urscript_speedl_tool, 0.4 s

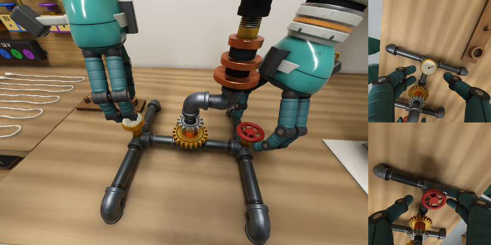R 127 188 185, -18 98 -5, 27 0 -96, 66, tips 0 -42 145, 12 41 146, -12 42 147. L -100 142 203, 0 100 -1, -16 1 99, 54, tips 0 36 145, 12 -35 147, -12 -35 147. Base. Head -16 44. Camera 269, 0 69 72, 100 0 0

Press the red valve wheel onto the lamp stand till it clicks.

speedl(in_tool([-0.002, 0.000, -0.011, 0.00, 0.00, 0.00]), a=5) # right
rq_move(127) # right
set_thumb([0.000, 0.005, 0.000]) # right
set_index([0.000, -0.005, 0.000]) # right
set_middle([0.000, -0.006, 0.000]) # right
speedl(in_tool([0.000, 0.000, 0.000, 0.00, 0.00, 0.00]), a=5) # left
rq_move(145) # left
set_thumb([0.000, 0.000, 0.000]) # left
set_index([0.000, 0.000, 0.000]) # left
set_middle([0.000, 0.000, 0.000]) # left
set_base([0.000, 0.000, 0.000])
set_head([0.00, 0.00])
